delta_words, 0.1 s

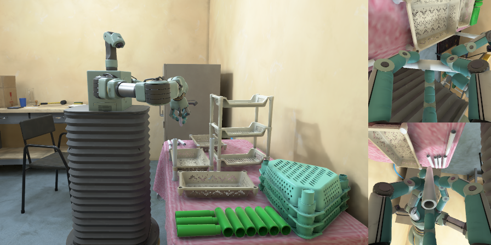R -22 211 1425, 6 72 69, -92 -22 31, 35, tips 0 -25 146, 22 13 147, -22 13 146. L -20 241 1464, 0 72 -70, 51 -60 -62, 32, tips 0 29 147, 27 -12 147, -11 -6 145. Base. Camera 459, 0 17 98, 100 -1 0

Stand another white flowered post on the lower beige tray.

R right 1 down 1 away 1 close 9t500504501i495497500m503498501 L right 0 close 15t500499500i497498499m509506495
